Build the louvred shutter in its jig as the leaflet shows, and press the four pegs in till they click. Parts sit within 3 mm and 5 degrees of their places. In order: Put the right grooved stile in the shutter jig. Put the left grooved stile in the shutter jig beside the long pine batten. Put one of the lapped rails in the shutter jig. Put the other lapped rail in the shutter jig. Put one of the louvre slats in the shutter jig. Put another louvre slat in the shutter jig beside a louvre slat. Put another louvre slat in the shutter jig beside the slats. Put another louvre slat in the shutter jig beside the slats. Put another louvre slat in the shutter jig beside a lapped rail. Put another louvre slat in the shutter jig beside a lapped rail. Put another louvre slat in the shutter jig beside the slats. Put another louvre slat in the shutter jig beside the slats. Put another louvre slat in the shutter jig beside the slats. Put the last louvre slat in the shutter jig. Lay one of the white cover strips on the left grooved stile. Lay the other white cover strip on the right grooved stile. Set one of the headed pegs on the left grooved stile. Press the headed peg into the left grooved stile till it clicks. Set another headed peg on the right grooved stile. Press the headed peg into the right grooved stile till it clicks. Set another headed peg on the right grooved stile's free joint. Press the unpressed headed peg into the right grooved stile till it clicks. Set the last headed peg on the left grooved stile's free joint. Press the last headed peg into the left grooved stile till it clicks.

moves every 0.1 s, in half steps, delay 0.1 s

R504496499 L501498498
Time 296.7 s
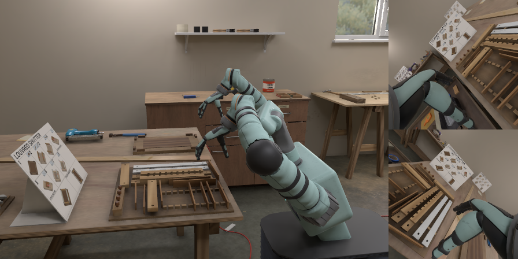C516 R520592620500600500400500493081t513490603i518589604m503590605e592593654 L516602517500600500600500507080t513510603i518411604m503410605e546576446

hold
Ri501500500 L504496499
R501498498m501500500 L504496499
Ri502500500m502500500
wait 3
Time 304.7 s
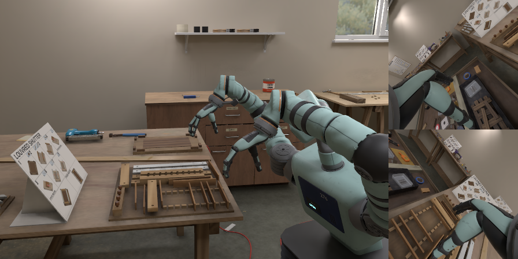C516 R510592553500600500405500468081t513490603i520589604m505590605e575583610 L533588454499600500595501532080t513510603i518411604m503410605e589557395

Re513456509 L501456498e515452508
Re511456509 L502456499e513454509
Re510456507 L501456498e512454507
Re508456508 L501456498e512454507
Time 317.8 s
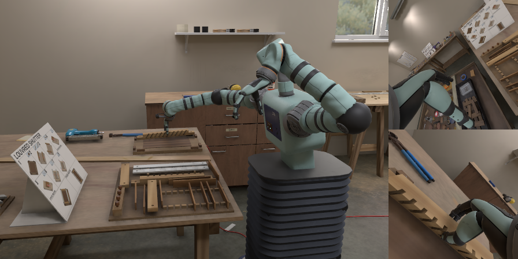C516 R458647743496600500485499599029t511517604i520558605m505559605e537587717 L543561502500600500589500546080t513510603i518411604m503410605e612557473

R504512501
hold
hold
R503498503
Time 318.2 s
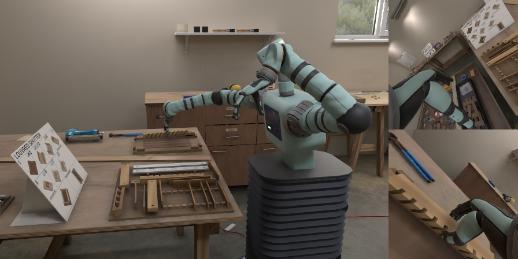C516 R458648743496600501485499599028t512517604i520558605m505559605e537588717 L543561501500600500589500546080t513510603i518411604m503410605e612557473

R502484501
R504474499t503520495
R505466496
R507474496
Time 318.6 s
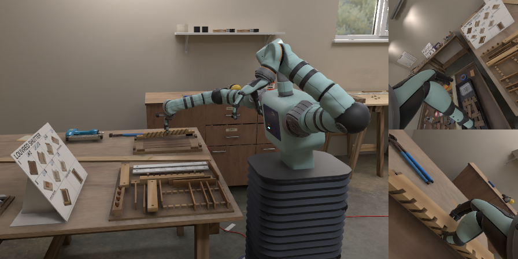C516 R458645743496600501485499599029t512517604i520558605m505559605e538586718 L542561502500600500589500546080t513510603i518411604m503410605e612558473

L505498496
hold
hold
R500496500500502500500
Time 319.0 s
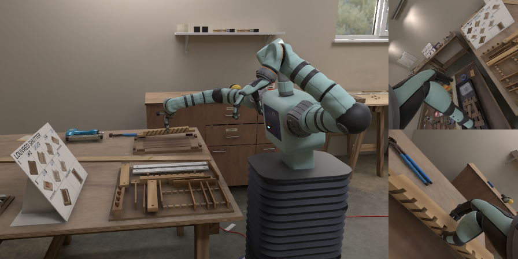C516 R458643742496600501485499599029t512517604i520558605m505559605e538585719 L543561502500600500589500546080t513510603i518411604m503410605e613558473

hold
R504494499500502500500
R504494499500504500500
hold
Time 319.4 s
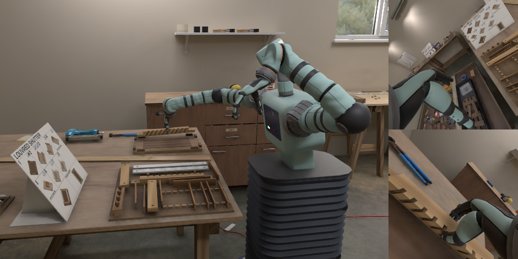C516 R458643743496600501487499599029t512517604i520558605m505559605e538585718 L543561502500600500589500546080t513510603i518411604m503410605e613558473

hold
R504504499499500502500
R504510499499500504500
R504510499
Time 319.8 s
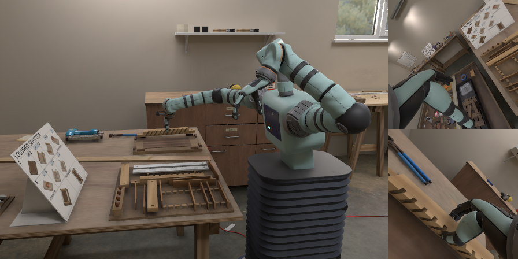C516 R458644743495600500488499599029t513517604i520558605m505559605e538586718 L543561502500600500589500546080t513510603i518411604m503410605e613558473

R502508499
R498504501
R496502499
R498500499
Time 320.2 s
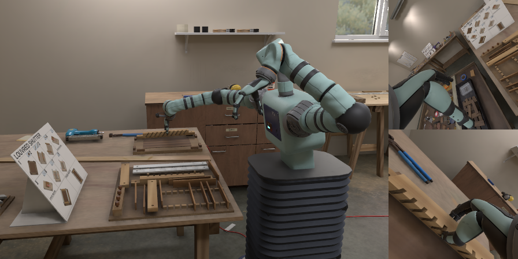C516 R458646743495600500488499599029t513517604i520558605m505559605e537587718 L543561502500600500589500546080t513510603i518411604m503410605e613558473

R502500499501500502500t504521495
R502502499499500504500
R503502503500500506500
R503500503
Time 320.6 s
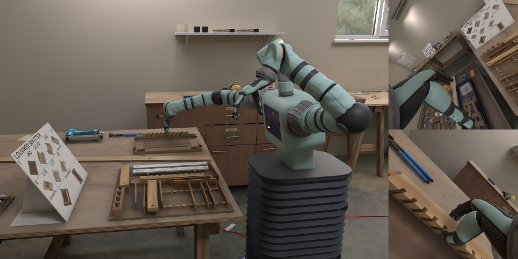C516 R458648743493600500488499599029t512517604i520558605m505559605e537588718 L543561502500600500589500546080t513510603i518411604m503410605e613558473

R502500501
R502504499
R502504499
R502502499
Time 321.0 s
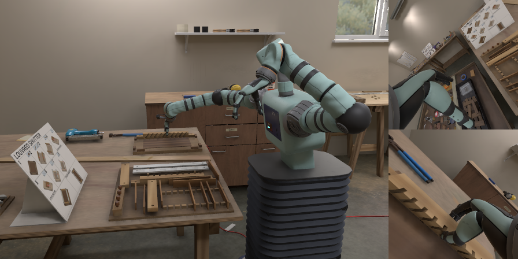C516 R458649743492600500488499599029t513517604i520558605m505559605e538588718 L543561502500600500589500546080t513510603i518411604m503410605e613558473

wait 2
Rt502515497i499492498m500494498
Rt501505499i500497499m500498499
Rt500499500i500501500m500501500
Rt500499500i500501500m500501500
Rt500498500i500502500m500502500
Rt500498500i500502500m500502500
Rt500495500i500506500m500505500
Rt500496500i500506500m500505500
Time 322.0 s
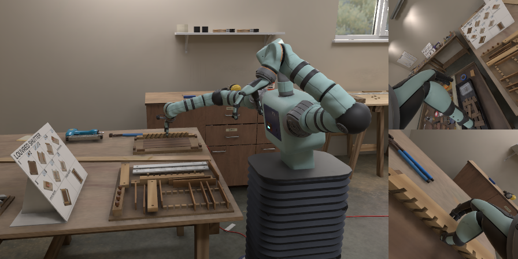C516 R458650743492600500488499599034t513515604i520561605m505562605e538588718 L543561502500600500589500546080t513510603i518411604m503410605e613558473

Rt500498500m500504500
hold
R504494499
R504486499
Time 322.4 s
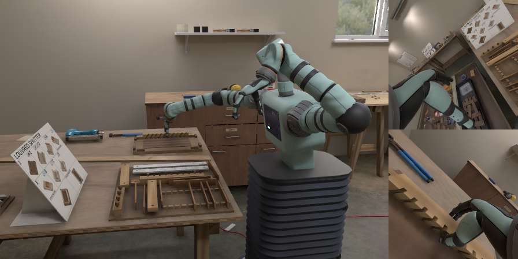C516 R458650743492600500488499599043t512511604i520567605m505567605e538588718 L543561502500600500589500546080t513510603i518411604m503410605e613558473

R502474499
R502458499
R501444498
R502432499
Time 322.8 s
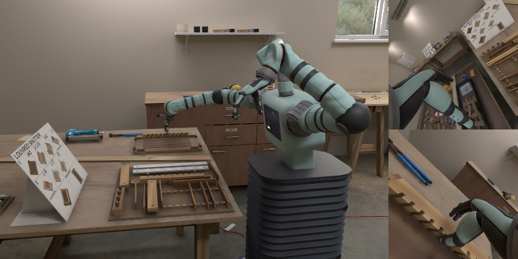C516 R458645743492600500488499599043t512511604i520567605m505567605e539586719 L543561502500600500589500546080t513510603i518411604m503410605e613558473

R502428499e501466502
R502440499
R502462499
R502480499
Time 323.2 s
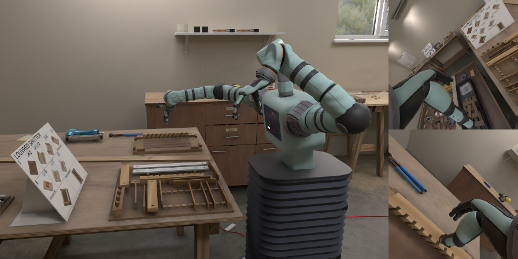C516 R458632743491600500488499599043t512511604i520567605m505567605e540579720 L543561502500600500589500546080t513510603i518411604m503410605e612558473

hold
R502496499
hold
hold
B499505502
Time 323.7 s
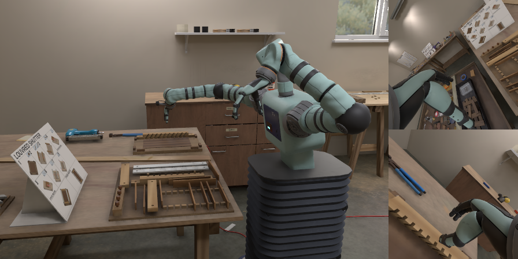C516 R458629743492600500488499599043t512511604i520567605m505567605e540579720 L543561502500600500589500546080t513510603i518411604m503410605e612558473

B497515506
B495525511
B494535515
B492544518
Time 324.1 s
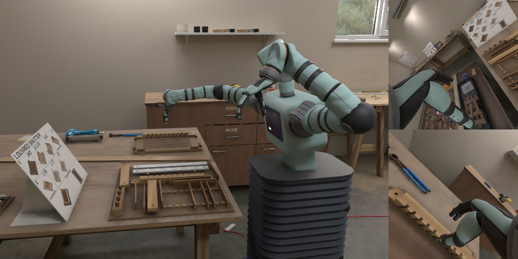C516 R457630736492600499486499599043t512511604i520567605m505567605e540578713 L546561496501600500588500547080t513510603i518411604m503410605e617558467

B490551521
B489557524
B488561525
B487564526
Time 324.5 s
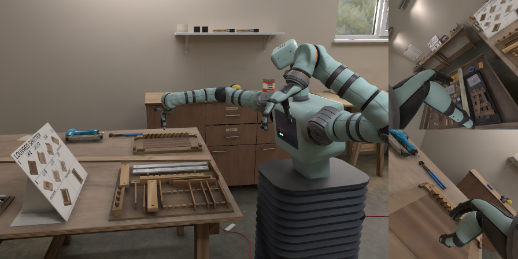C516 R456629703492600499480499598043t512511604i520567605m505567605e540578687 L561561469500600500585500553080t513510603i518411604m503410605e633558446

B487564527
B487563527
B488561526
B489557524
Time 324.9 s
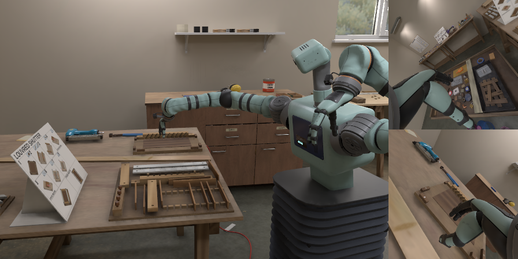C516 R459629662492600499472499596043t512511604i520567605m505567605e544579653 L582561438500600500580500560080t513510603i518411604m503410605e656558421

B490550521
B492543518
B494534514
B496524510
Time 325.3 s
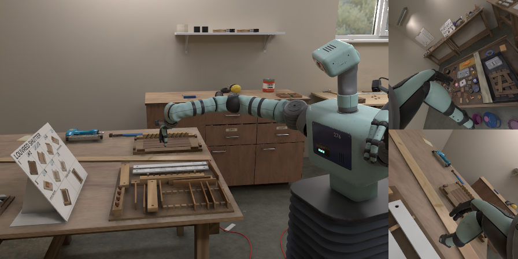C516 R463628629492600499466498594043t512511604i520567605m505567605e548579626 L601562413500600501576499565080t513510603i518411604m503410605e675558402

B497514506
hold
hold
hold
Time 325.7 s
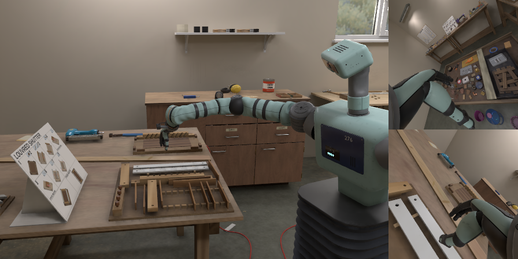C516 R465628619492600498464499593043t512511604i520567605m505567605e550579618 L607562406500600501575499566080t513510603i518411604m503410605e682557397

hold
hold
R506494478500504500500t500502500i500498500m500499500
R507496457501508498500t500505500
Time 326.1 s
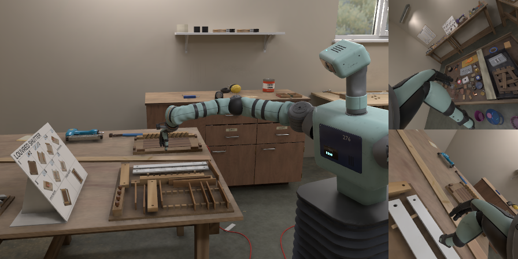C516 R465629620492600498464499593043t512511604i520567605m505567605e550579618 L607561407500600500575500566080t513510603i518411604m503410605e682558397

R508496425500514494500t501511499i500495499m500496499
R510500393500520492500t500501500i500499500m500499500
R511506376502522491500t500497500
R512516378502522491500
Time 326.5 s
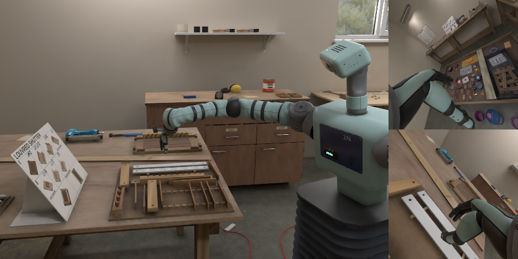C516 R466629608495600498471500596033t513518604i520564605m505564605e544580610 L607561408500600500575500566080t513510603i518411604m503410605e682558397

R510540410501516496500
R508562448501510498500
R504562478
R503546495
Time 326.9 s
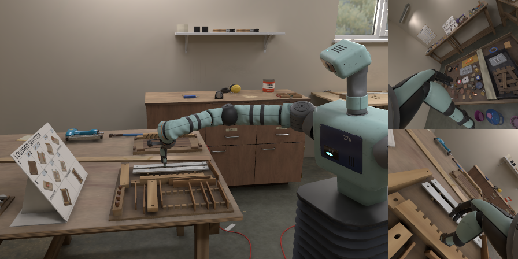C516 R468636585499600500485500599038t513514604i520565605m505565605e538586595 L607562407500600500575499566080t513510603i518411604m503410605e682558397

R502522501
hold
hold
hold
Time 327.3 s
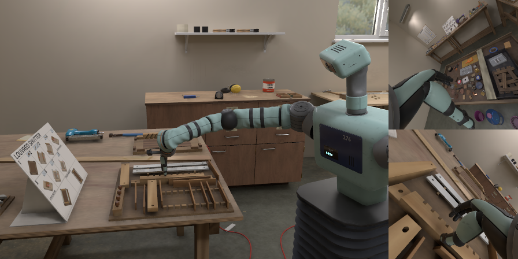C516 R468645584500600500486500599039t513514604i520565605m505565605e538589593 L607561407500600500575500566080t513510603i518411604m503410605e682558397

R502510499
R502522499
R502526501
R502524501
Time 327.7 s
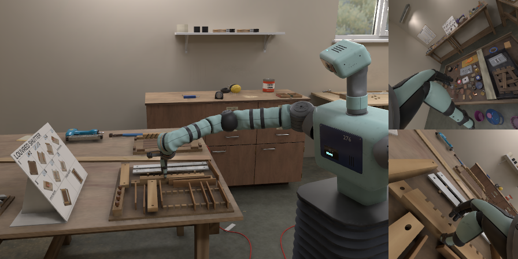C516 R468648583500600500486500599039t513514604i520565605m505565605e538590593 L607561407500600500575500566080t513510603i518411604m503410605e682558397

R504514501
hold
hold
hold
Rt500503500i500497500m500498500
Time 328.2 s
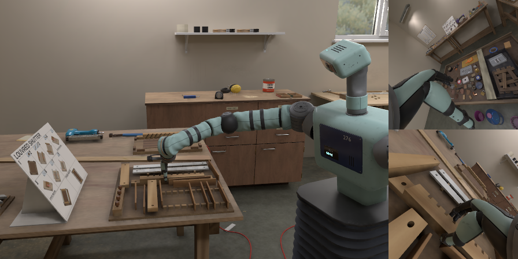C516 R468651583500600500486500599039t513514604i520565605m505565605e538592592 L607561407500600500575500566080t513510603i518411604m503410605e682558397

Rt500505500i500495500m500495500
Ri500495500
Rt500504500i500495500m500496500
Rt500499500i500499500
Rt501511498i499494499m500495499
Rt502523494i499489497m500491497
Rt503531489i498485495m499487495
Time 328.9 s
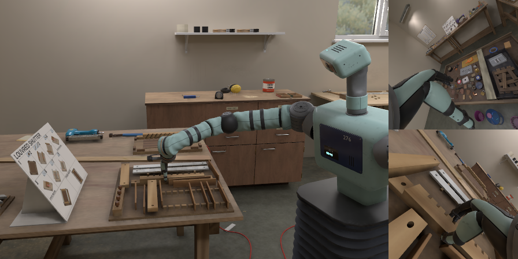C516 R468651583500600500486500599032t513516604i520560606m505560605e538592592 L607561407500600500575500566080t513510603i518411604m503410605e682558397

R502494501m499487495
R502482501t503530489i498484495m499485494
R502468501
R502456501i499483495
R504442499
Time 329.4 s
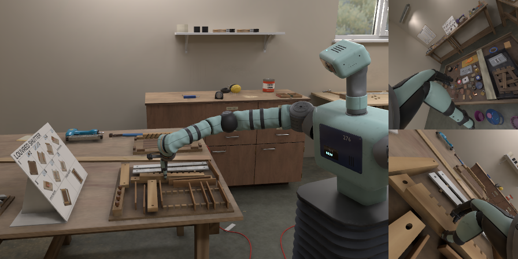C516 R468649584500600500486500599028t513519604i520560605m505560605e538591593 L607561407500600500575500566080t513510603i518411604m503410605e682558397

R502428499
R502422501
R502434501
R504456499
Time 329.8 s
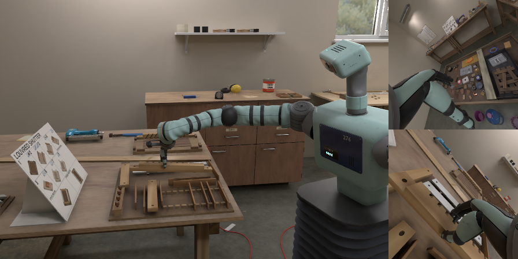C516 R468634584499600500486500599028t513519604i521559605m505560605e538584595 L607561407500600500575500566080t513510603i518411604m503410605e682558397

R502478501
R502490501
hold
hold
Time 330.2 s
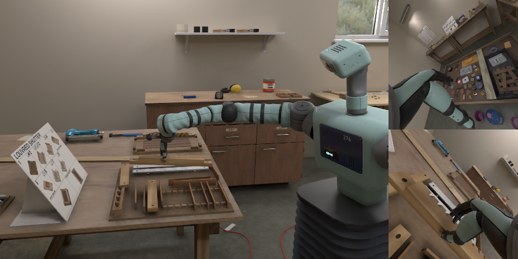C516 R468629583500600500486500599028t513519604i521559605m505560605e538581595 L607561407500600500575500566080t513510603i518411604m503410605e682558397

hold
hold
hold
R504496499
R504496499499500498500
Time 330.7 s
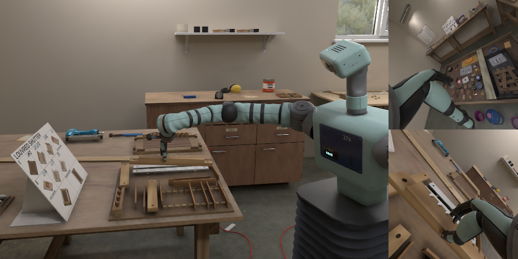C516 R468629583500600500486500599028t513519604i521559605m505560605e538581595 L607561407500600500575500566080t513510603i518411604m503410605e682558397

hold
hold
hold
B501495498
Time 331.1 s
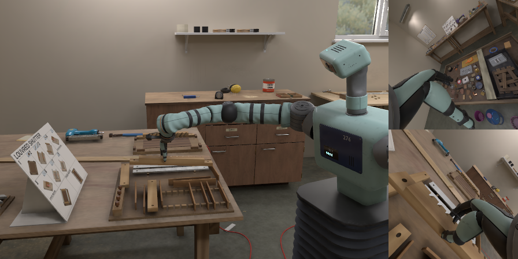C516 R468629583500600500486500599028t513519604i521559605m505560605e538581595 L607561407500600500575500566080t513510603i518411604m503410605e682558397

B502485494
R500500506 B504475490
B506465485
B507456482
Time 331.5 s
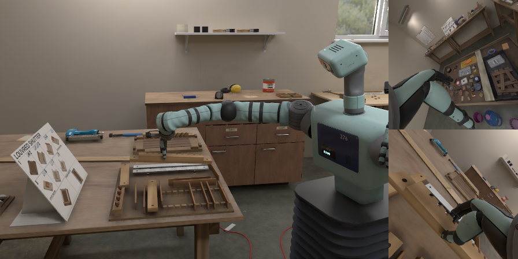C516 R467628591500600501488499599028t513519604i521559605m505559605e536582602 L603562412500600501576499565080t513510603i518411604m503410605e676558402

B507449479
B508443476
B509438474
B509435473
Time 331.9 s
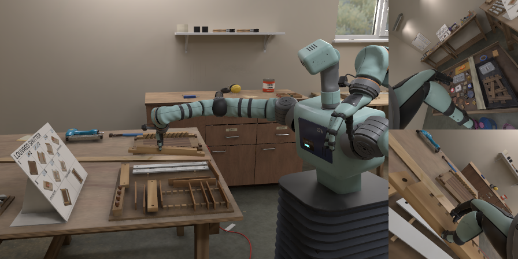C516 R460629623500600500494500600028t513519604i521559605m505560605e530581629 L584562436500600500580499560080t513510603i518411604m503410605e657558420

B509435473
B510436473
B509438474
B508443477
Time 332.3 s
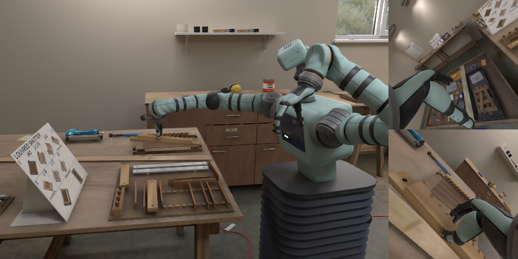C516 R454629665500600500503500600028t513519604i521559605m505560605e525581664 L562561468500600500585500553080t513510603i518411604m503410605e634558445

B508449479
B507456482
B505465485
B504475489
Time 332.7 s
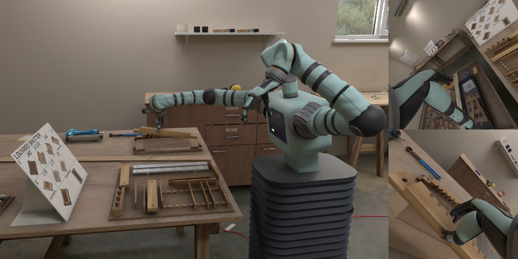C516 R452629698500600500509500600028t513519604i521559605m505560605e523581693 L547561495500600500588500548080t513510603i518411604m503410605e618558467

B503485494
hold
hold
hold
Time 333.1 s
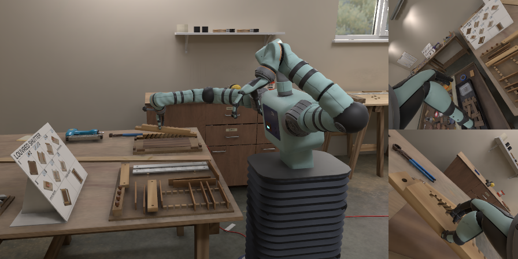C516 R452629709500600500511500599028t513519604i521559605m505560605e523581702 L542561504500600500589500546080t513510603i518411604m503410605e613558474

hold
hold
hold
hold
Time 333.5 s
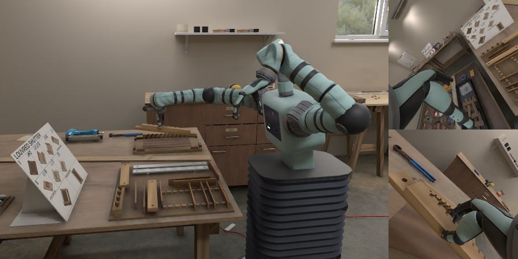C516 R452629708500600500511500599028t513519604i521559605m505560605e523581702 L543561502500600500589500546080t513510603i518411604m503410605e612558474

hold
R507494481499492498500
R510496460500484494500
R511504437501476489500
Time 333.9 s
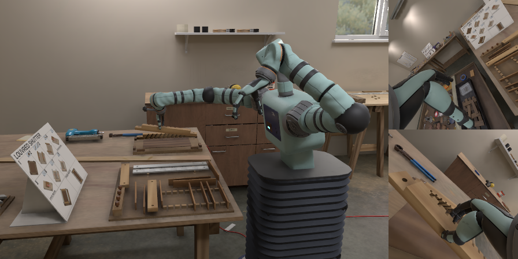C516 R453629706501600500509500600028t513519604i521559605m505560605e523581702 L543561503500600500589500546080t513510603i518411604m503410605e612558474

R513514422499468488500
R511534441500476492500
R508552469500488494500
R505552488499494496500
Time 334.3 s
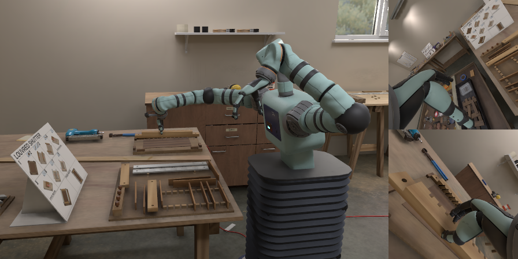C516 R455633692508600502490499599028t513519604i521559605m505559605e522583700 L543561502500600500589500546080t513510603i518411604m503410605e612558474

R503540497
R502518501
R502502501
hold
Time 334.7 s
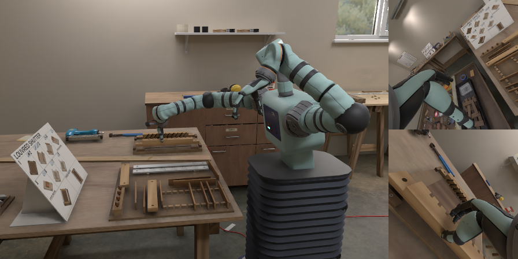C516 R455643691510600501487500599028t513519604i521559605m505559605e521588699 L543561503500600500589500546080t513510603i518411604m503410605e612558474

hold
hold
hold
R502494501
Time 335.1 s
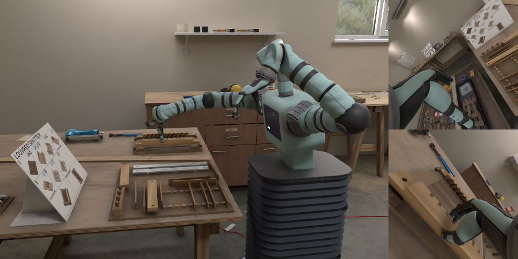C516 R455643691509600501487500599028t513519604i521559605m505559605e522588699 L543561502500600500589500546080t513510603i518411604m503410605e612558474

hold
R502496501
hold
hold
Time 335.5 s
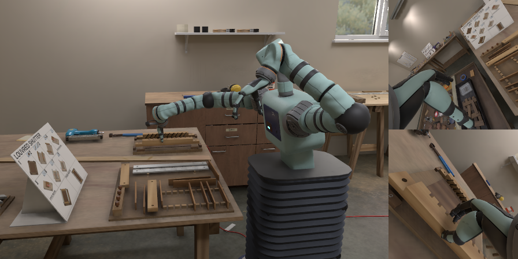C516 R455643691509600501487500599028t513519604i521559605m505559605e522588699 L543561503500600500589500546080t513510603i518411604m503410605e612558474

hold
R502500501501500498500
R502506501501500496500
R502510501501500496500
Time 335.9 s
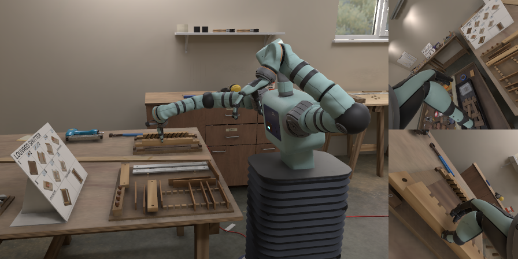C516 R455643691510599502487500599028t513519604i521559605m505559605e521588698 L543561503500600500589500546080t513510603i518411604m503410605e612558474

R502510501
R500506500
R498502501
R500500500
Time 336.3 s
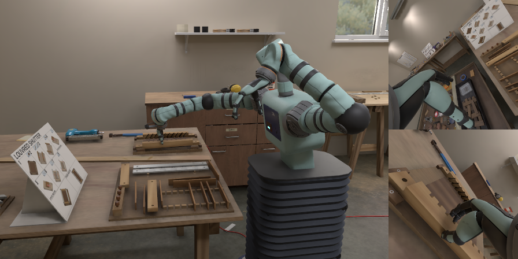C516 R455646691512599502487499599028t513519604i521559605m505559605e521590697 L543561503500600500589500546080t513510603i518411604m503410605e612558474

R502500499499500502500
R501502498499500504500t505530488i497483495
R503502497499500504500
R503500497
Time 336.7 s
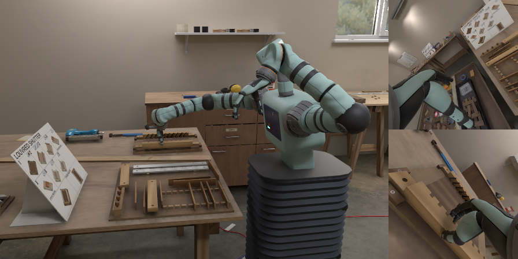C516 R454647691510599502487500599028t512519604i520559605m505560605e521591697 L543561503500600500589500546080t513510603i518411604m503410605e612558474

R503500497
R504502499
R502504501
R502502501
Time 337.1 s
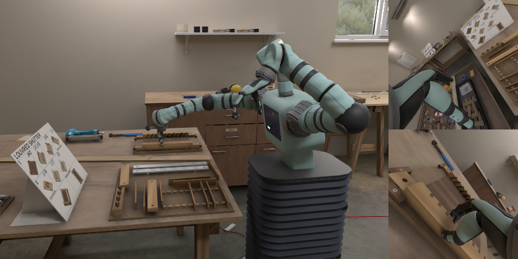C516 R455649691509600501487500599028t513519604i520559605m505560605e521591698 L543561503500600500589500546080t513510603i518411604m503410605e612558474

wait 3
Rt502516496i499491498m500492497
Rt501500500i500499500m500499500
Rt500499500i500501500m500501500
R504498499t500499500i500502500m500502500
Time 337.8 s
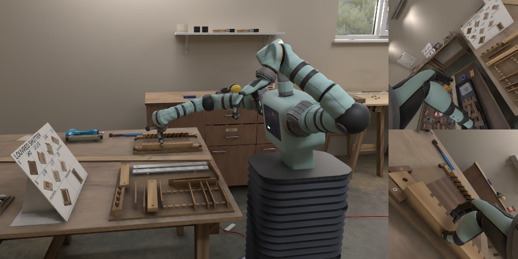C516 R455649691509600501487500599030t513518604i520560605m505560605e521592697 L543561503500600500589500546080t513510603i518411604m503410605e612558474

Rt500499500i500502500m500502500
Rt500498500i500502500m500502500
Rt500493500i500507500m500507500
Rt500495500i500506500m500506500
